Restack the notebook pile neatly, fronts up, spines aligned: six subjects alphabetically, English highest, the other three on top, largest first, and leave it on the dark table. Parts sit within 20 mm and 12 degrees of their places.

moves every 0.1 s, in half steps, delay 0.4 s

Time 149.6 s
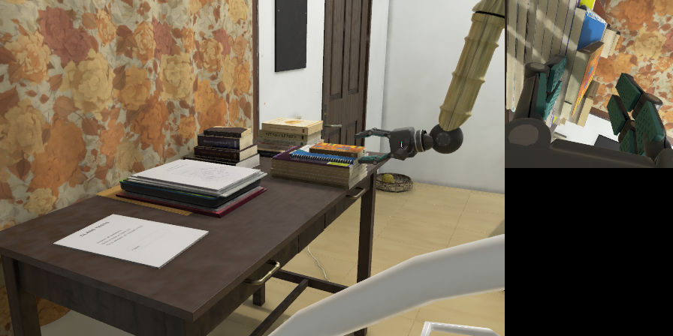C515 R582575595415521547481402510062e670449558

R497488518
R519480519
R505484515
R479492507
R463500503
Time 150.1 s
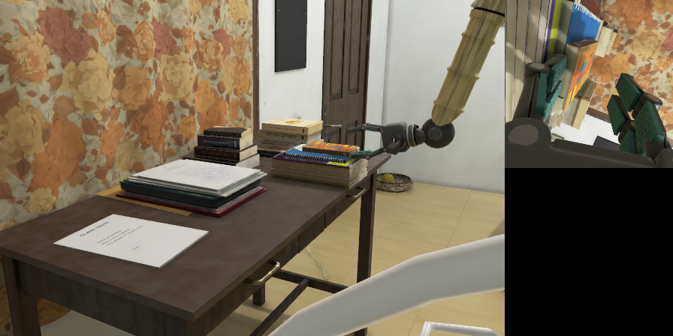C515 R577573599415521547481402510062e669449558

R465500502
R482498502
R493498498
hold
hold
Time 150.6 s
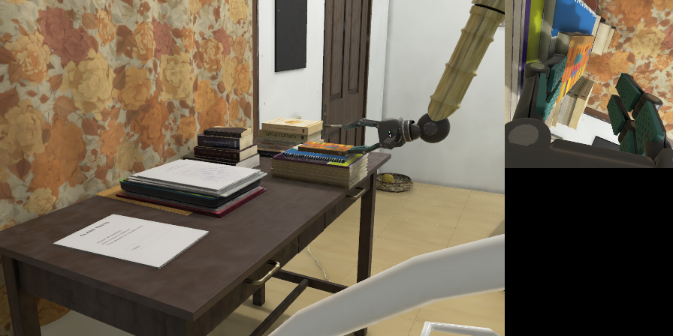C515 R574571602415521547482402510062e669449558

hold
hold
R501498497
hold
R499498498
R499498498
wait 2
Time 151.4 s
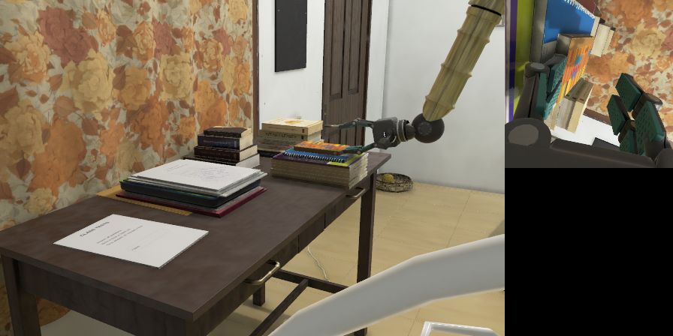C515 R572571602415521547482402510062e669450557

R521486481500500500540
R539474465500500500540
R543476464500500500540e518470478
R535496470500502500532
R516532485
R505562496
R500576500
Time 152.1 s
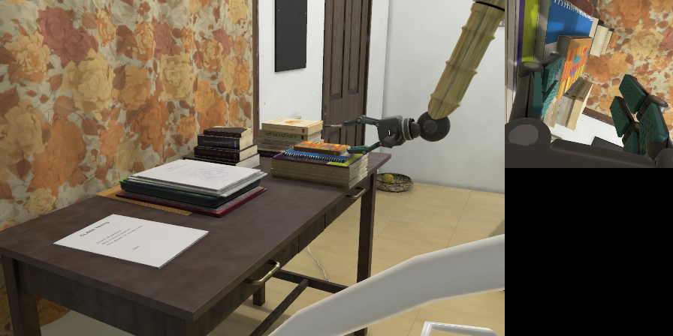C515 R577567597414521547482402510092e672444554

R498574501
R489550505e467546514
R478524511e478528505
R471504515e488514502
R468500518e492510500
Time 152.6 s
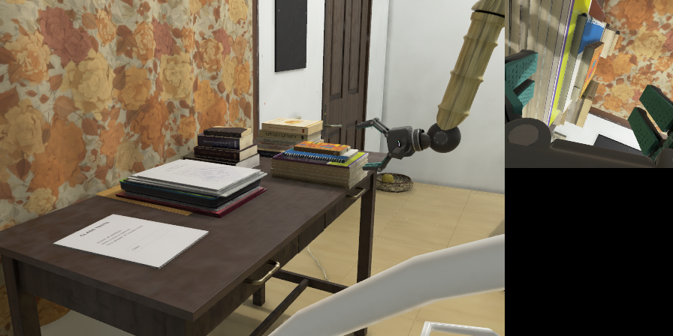C515 R581580594415521548481402511112e664455559

R464498518
R464498518
R476498512
hold
hold
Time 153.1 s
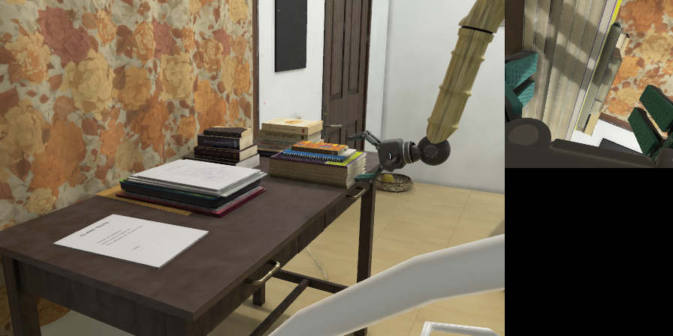C515 R574586598415522548481402511112e660460560

R521494487
R548488473
R568478462500500500500
R575466458499500496500e536448480
R571454459495500491500e549428468
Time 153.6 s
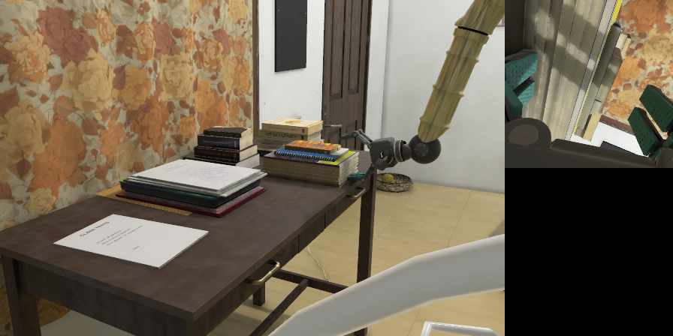C515 R571585600415522548481402511112e660460560

R563444461491500486500e563414461
R558432465490500482500e577406451
R554430471490500480500e585408444
R543442476491500484500e573428450
R531458484494500487500e555448460
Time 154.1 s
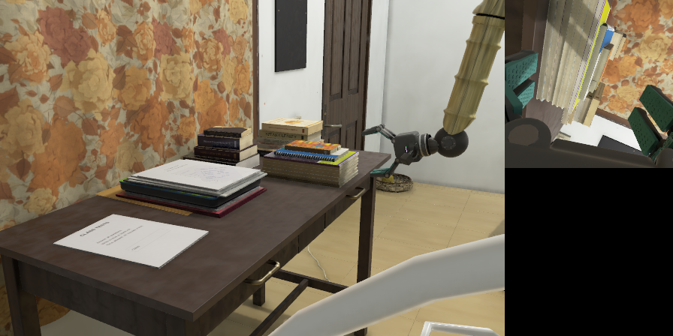C515 R589577589416527547476404513112e672444554

R515480493
hold
hold
hold
hold
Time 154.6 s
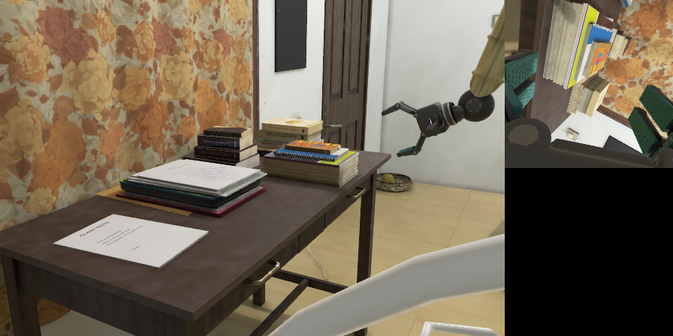C515 R600563583421542544463409520112e688427543

hold
hold
hold
hold
hold
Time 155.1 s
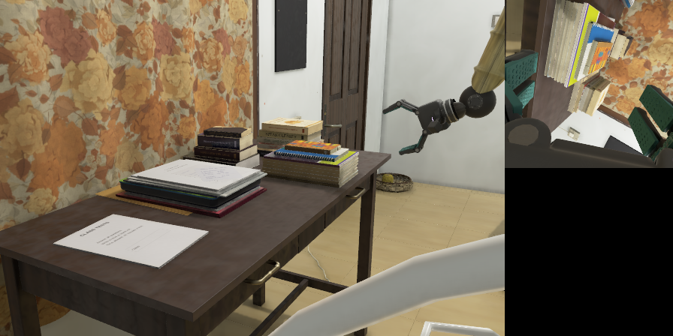C515 R600563583421542544463409520112e688427543

hold
hold
hold
hold
hold
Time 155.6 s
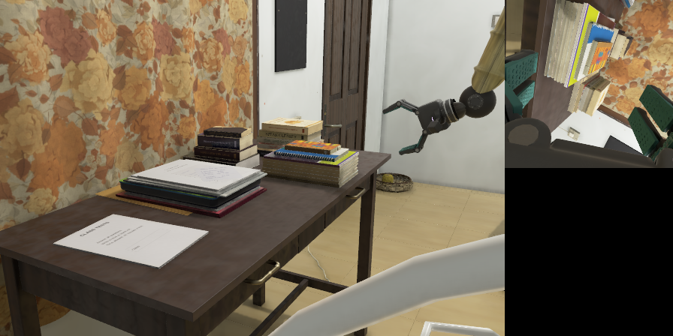C515 R600563583421542544463409520112e688427543

hold
